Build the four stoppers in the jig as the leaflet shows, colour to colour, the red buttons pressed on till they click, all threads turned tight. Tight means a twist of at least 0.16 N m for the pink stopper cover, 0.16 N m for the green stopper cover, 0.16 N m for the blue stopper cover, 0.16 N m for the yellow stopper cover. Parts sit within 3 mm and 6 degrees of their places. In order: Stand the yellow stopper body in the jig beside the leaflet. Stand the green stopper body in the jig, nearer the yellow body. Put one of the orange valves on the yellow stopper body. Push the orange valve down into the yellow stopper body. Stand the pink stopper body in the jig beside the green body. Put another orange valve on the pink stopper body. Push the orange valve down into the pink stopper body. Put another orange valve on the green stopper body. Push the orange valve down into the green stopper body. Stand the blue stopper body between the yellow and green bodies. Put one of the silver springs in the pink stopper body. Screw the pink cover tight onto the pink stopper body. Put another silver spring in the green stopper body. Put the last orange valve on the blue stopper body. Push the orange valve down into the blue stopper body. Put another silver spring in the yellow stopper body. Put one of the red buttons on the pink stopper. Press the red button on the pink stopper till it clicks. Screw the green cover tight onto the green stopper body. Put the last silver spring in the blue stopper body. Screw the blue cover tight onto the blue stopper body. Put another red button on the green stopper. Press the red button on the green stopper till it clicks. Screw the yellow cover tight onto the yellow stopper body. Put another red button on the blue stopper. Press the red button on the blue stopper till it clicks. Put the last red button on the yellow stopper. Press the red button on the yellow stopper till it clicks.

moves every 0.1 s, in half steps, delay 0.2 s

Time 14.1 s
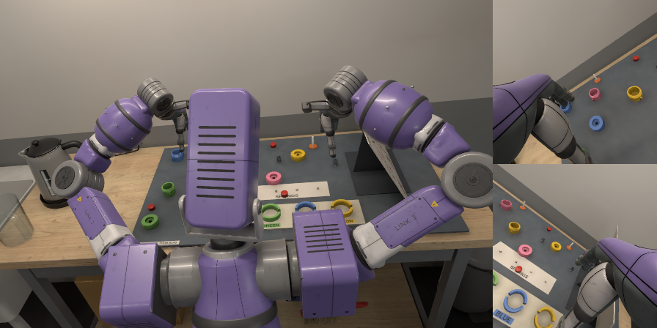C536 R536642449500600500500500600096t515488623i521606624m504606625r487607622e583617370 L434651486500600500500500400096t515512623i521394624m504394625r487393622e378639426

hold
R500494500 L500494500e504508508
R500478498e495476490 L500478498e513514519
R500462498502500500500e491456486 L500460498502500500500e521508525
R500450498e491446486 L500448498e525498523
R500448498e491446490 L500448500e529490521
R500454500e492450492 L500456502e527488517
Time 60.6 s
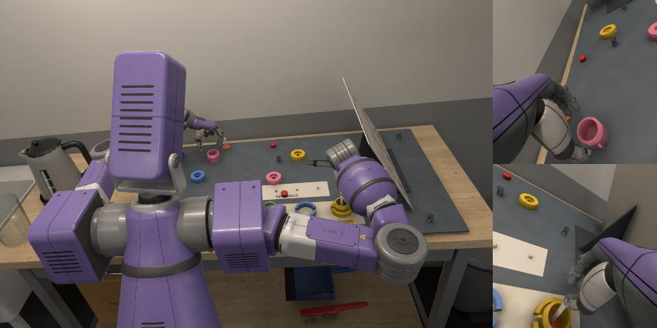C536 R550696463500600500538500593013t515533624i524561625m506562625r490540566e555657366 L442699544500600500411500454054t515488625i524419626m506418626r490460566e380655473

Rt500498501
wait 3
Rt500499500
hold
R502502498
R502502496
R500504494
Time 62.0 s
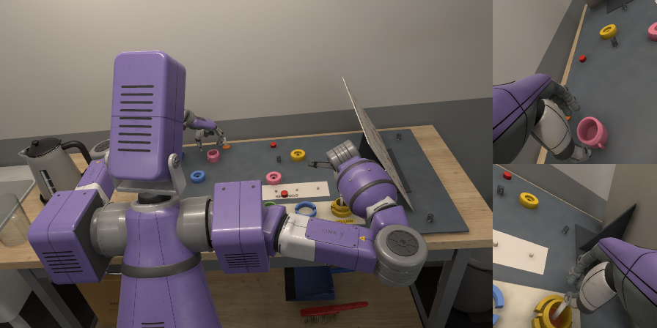C536 R550696462500600500538500593010t516536623i524561625m506562625r490540566e555657365 L442699544500600500411500454054t515488625i524419626m506418626r490460566e380655473

Rt498491502
Rt497490502
Rt497489502
R500506496t497488503
R500508494t497488503
R500510492t497487503
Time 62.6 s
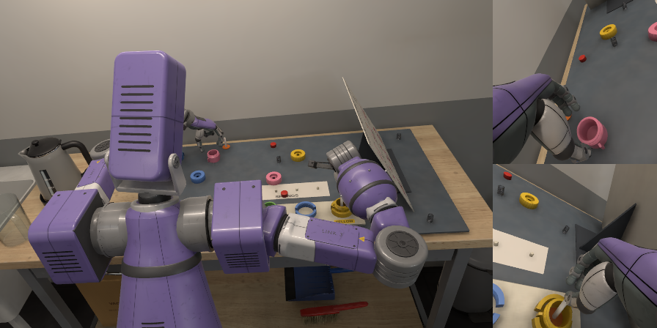C536 R550696462500600501538500593010t516536623i524561625m506562625r490540566e555657365 L442699544500600500411500454054t515488625i524419626m506418626r490460566e380655473

Rt497486503
R502512492t497485503
R501514490t496484503
Rt496483503
Rt496482503
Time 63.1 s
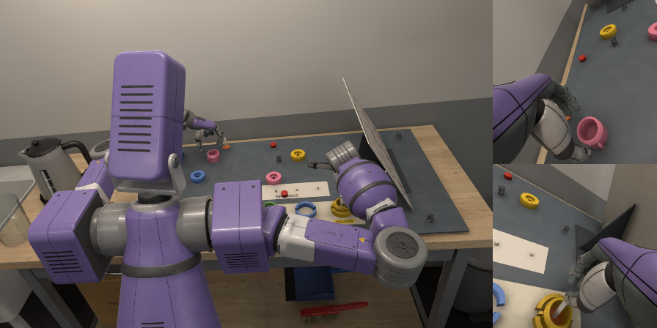C536 R550696461500600501538499593010t516536623i524561625m506562625r490540566e554657364 L442699544500600500411500454054t515488625i524419626m506418626r490460566e380655473

Rt496482503
Rt496481503
hold
Rt496482502
R502516496
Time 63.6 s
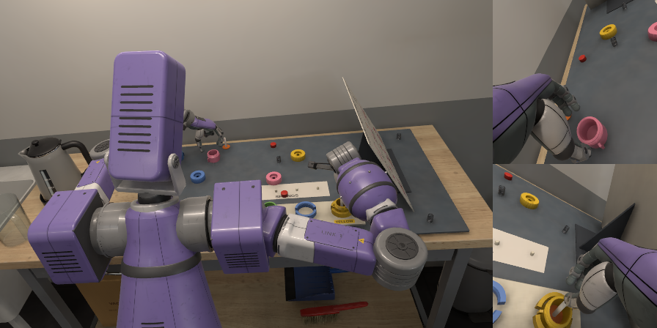C536 R549696461500600501538499593012t515534624i524561625m506562625r490540566e554657364 L442699544500600500411500454054t515488625i524419626m506418626r490460566e380655473

R502518494t498489501
R502518492t498490501
R499520490t499491501
R499520490t499491501
R501520490t499491502
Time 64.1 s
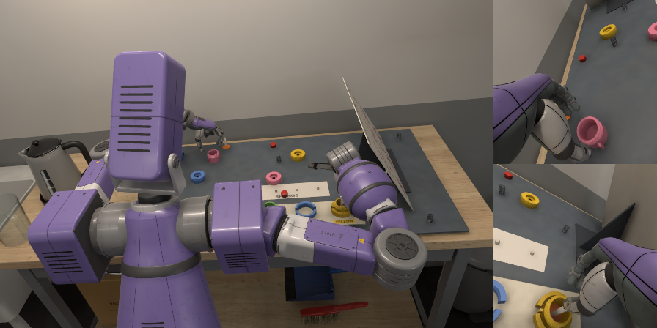C536 R550696460500600500538500593018t514528625i524561625m506562625r490540566e554657363 L441699544500600500411500454054t515488625i524419626m506418626r490460566e380655473

R502520492
Rt499490502
Rt499488502
Rt499488503
hold
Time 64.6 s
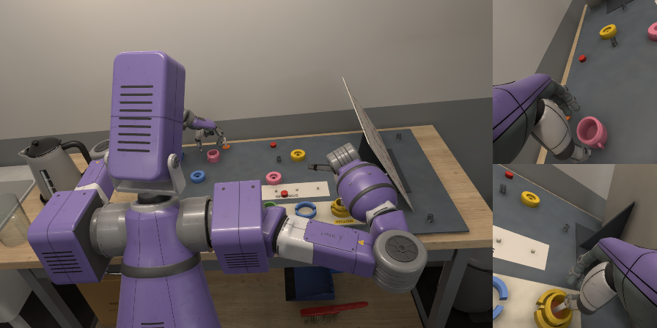C536 R549696459500600501538500593013t515533624i524561625m506562625r490540566e554658362 L441699544500600500411500454054t515488625i524419626m506418626r490460566e380655473

Rt499487503 L504506498
L506514494
L506522494
L504530498i500501500m500501500
L502528500t500494500i500506500m500506500
Rt500486502 L502520500t500489500i500511500m500511500
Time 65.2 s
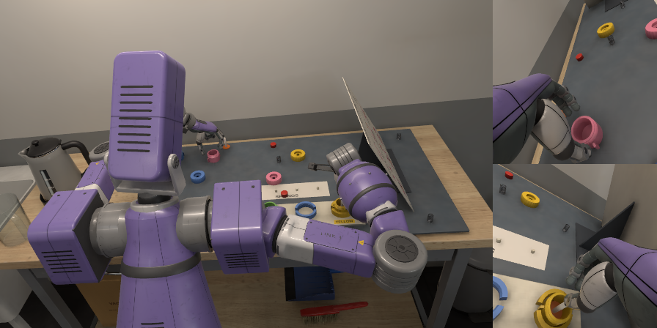C536 R549696459500600501538500593013t515533625i524561625m506562625r490540566e554658362 L442703543500600500411500454054t515488625i524419626m506418626r490460566e379656473

Lt500495499i500502499m500502499
L502504502t500500499i500502500m500502500
Lt500498500i499503500m500502500
Rt500486501 Lt501490499i499507500m500507499r500500498
Lt501484497i499509498m500509497r500500497
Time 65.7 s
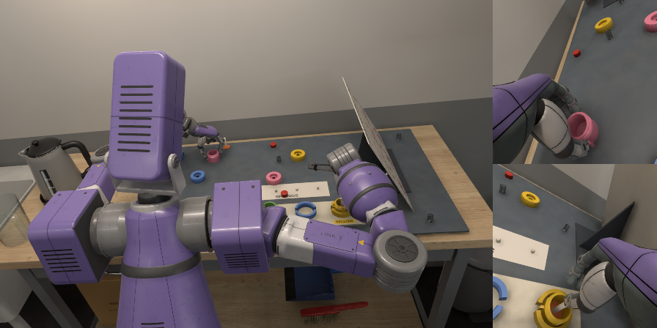C536 R549696459500600501538499593013t515533625i524561625m506562625r490540566e554658362 L442706543500600500411500454042t515482624i524425625m506425625r490460566e379659473

Rt500485502 Lt501482496i499509498r500500497
Rt500484502i500502500m500501500 Li499510498m500508498r500500497
R498504496500498500500 L502490494500502500500r500500497
R496482498 L503476482500506500500r500500497
R478462507500488498500t500496501 L504472462500510500500r500499497
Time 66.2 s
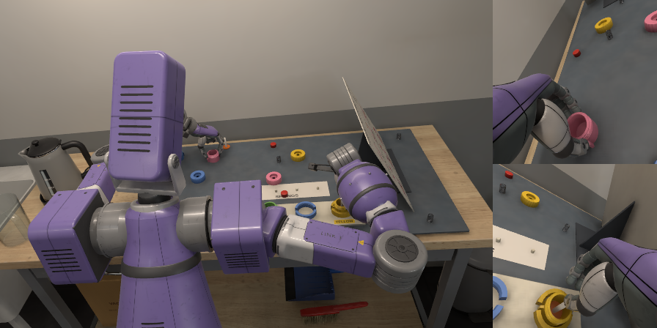C536 R549696459500600500537500593016t515531624i524562625m506562625r490540566e554658362 L442706542500600500411500454037t515480624i524427625m506428625r490460562e379659473

R453456516500472498500t500509499 L505480438500518500500
R429462528500458500500t500512499e514498539 L512486417500526500500r500499498e447496491
R414472535500448500500e517496551 L521486405498530500500e458494492
R408480537500442500500 L529486398498532500500r500499498e463496490
R402484537500438500500 L530486392498532500500
